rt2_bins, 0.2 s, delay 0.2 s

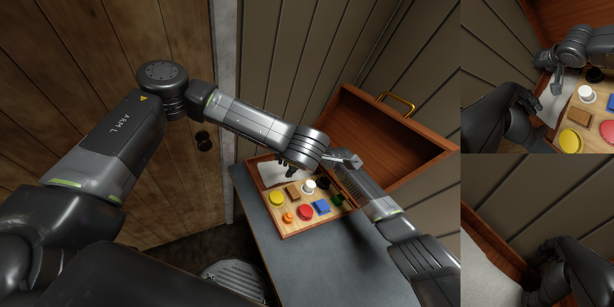R 654 -101 874, 43 12 -89, 67 62 41, 70, tips 15 4 124, 21 90 126, 4 89 126, -13 90 122, -28 90 109. L 421 -57 1002, -1 0 -100, -100 -2 1, 26, tips 15 -26 124, 21 -67 125, 4 -67 125, -13 -68 122, -28 -70 109. Base. Head 18 48. Camera 73 23 1427, 62 21 -75, 31 -95 -1

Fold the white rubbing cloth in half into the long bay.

0 127 128 131 128 128 128 66 128 128 128 128 128 128 128 129 127 128 128 128 128 128 128 128 128 128 128 128 128 159 128 134 128 128 123 128 129 123 128 128 122 128 128 123 128 128 128 128 128 128
